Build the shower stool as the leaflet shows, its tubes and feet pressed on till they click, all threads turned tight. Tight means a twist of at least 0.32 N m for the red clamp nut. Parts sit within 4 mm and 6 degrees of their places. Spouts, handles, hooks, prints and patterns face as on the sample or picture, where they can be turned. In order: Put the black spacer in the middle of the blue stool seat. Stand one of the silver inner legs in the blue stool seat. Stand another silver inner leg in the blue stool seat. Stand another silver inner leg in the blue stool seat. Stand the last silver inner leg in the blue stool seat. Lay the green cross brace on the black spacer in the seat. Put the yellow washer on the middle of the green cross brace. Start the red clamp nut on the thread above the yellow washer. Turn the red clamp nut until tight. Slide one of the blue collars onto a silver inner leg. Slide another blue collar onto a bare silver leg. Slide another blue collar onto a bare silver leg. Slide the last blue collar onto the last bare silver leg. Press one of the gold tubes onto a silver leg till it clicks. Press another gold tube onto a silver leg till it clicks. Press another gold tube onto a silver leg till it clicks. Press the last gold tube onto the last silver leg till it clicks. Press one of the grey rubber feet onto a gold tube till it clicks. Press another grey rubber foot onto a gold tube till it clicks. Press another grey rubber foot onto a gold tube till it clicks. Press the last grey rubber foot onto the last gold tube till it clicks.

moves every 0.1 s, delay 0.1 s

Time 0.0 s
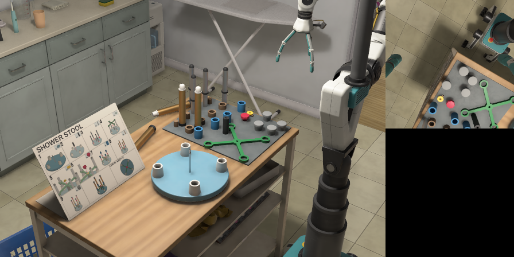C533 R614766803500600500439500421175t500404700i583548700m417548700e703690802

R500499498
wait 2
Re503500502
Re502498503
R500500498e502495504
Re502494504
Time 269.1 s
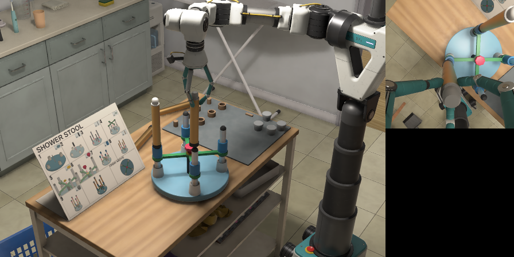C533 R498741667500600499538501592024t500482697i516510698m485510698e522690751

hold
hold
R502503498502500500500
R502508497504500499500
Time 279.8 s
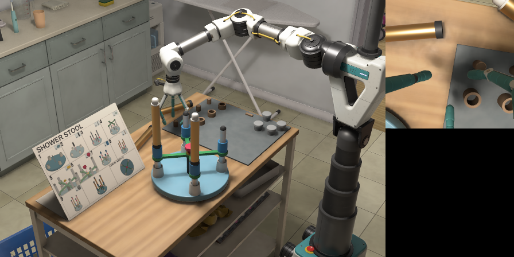C533 R474828783498600503579499561069t500459700i536520700m465521700e553725814

R498498527503477501500
R498498527503477501500
R498498527504477501500
R498498527504477501500
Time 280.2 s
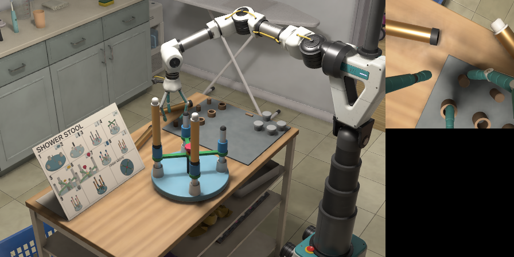C533 R472828792496600506559497580069t500459700i536520700m464521700e555724816

R498498527504477500500
R498498527504477500500
R498497527504477499500
R498497526504477499500
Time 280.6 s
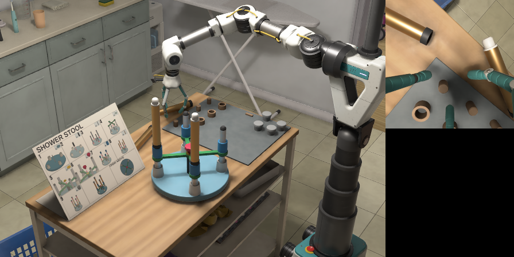C533 R471827801495599509539494592069t500459700i536520700m464521700e556722817

R498497526504478499500
R499497527505478499500
R499497527505477499500
R499497527505477499500
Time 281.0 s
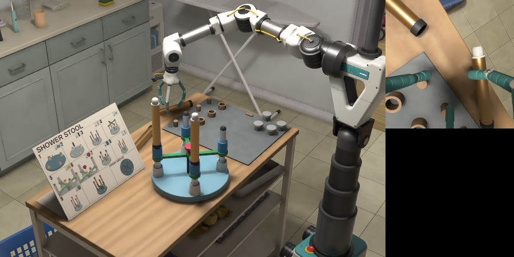C533 R470827810493599513513488598069t500459700i536520700m464521700e557722818

R499497526505477498500
R499496526505478498500e501505501
R500496526505478498500
R500496526505478498500
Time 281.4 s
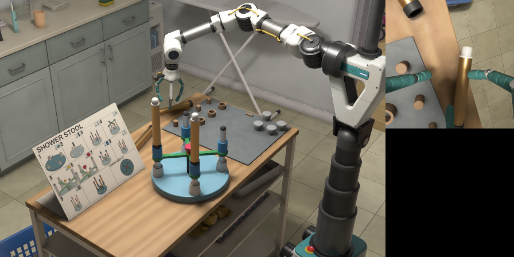C533 R469826821492598517482482597069t500459700i536520700m464521700e559722819

R500496527506477497500
R500497526506478497500
R500501523505480497500
R501506519504483498500
